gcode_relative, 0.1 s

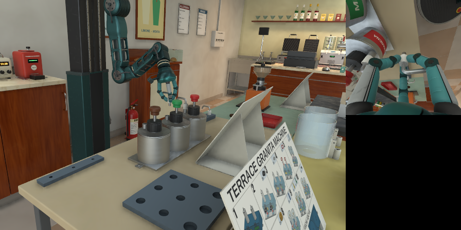R 404 -33 964, 16 16 -97, -51 86 6, 14, tips 0 -15 152, 14 8 151, -13 7 152. Base. Camera 855 -1142 1246, -35 89 -29, 93 38 5

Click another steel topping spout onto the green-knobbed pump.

G91 G1 X3.7 Y-21.7 Z4.3 A-0.2 B0.3 C0.3 S0.0
M100 (thumb) 0.0 -1.4 0.9
M100 (middle) -0.5 0.5 1.0
